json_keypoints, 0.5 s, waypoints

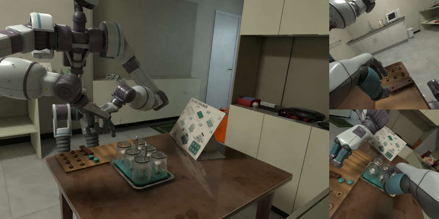R 567 -51 195, 0 -1 -100, -1 100 -1, 0, tips 44 96 117, 40 136 150, 7 50 80. L 346 6 142, -13 -15 -98, -23 97 -11, 38, tips 21 -28 154, 34 -87 154, 9 -87 155. Base. Camera 1494 -330 572, -81 53 -24, 53 85 7
{"right": {"points": [566.1, -50.4, 314.5, 566.7, -61.5, 194.6, 566.4, -41.5, 194.5], "thumb": [43.8, 95.8, 117.0], "index": [40.3, 135.7, 149.9], "middle": [7.2, 49.9, 79.7]}, "left": {"points": [361.7, 23.8, 259.4, 339.1, 34.4, 138.5, 352.4, -22.1, 145.1], "thumb": [21.4, -28.5, 153.8], "index": [33.7, -87.3, 154.5], "middle": [9.3, -87.3, 154.5]}, "base": [0.0, 0.0, 0.000]}

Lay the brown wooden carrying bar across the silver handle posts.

{"right": {"points": [566.1, -51.1, 314.3, 566.7, -62.1, 194.4, 566.4, -42.1, 194.2], "thumb": [43.9, 95.4, 117.3], "index": [40.2, 135.7, 149.9], "middle": [7.2, 49.9, 79.6]}, "left": {"points": [302.0, -28.8, 200.8, 298.4, 1.1, 81.0, 303.3, -56.7, 80.5], "thumb": [21.5, -28.5, 153.8], "index": [34.0, -86.7, 154.2], "middle": [9.5, -87.1, 154.7]}, "base": [0.2, 0.0, 0.000]}
